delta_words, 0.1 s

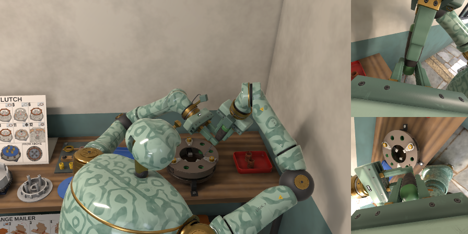R 175 687 946, -31 91 29, 69 42 -59, 29. L 162 720 954, 69 42 -59, -65 -1 -76, 27. Base. Camera 991, 1 55 84, 100 -2 0

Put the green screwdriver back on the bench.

R right 0 close 29 L left 1 up 1 tipaway 0 close 27 B500500500
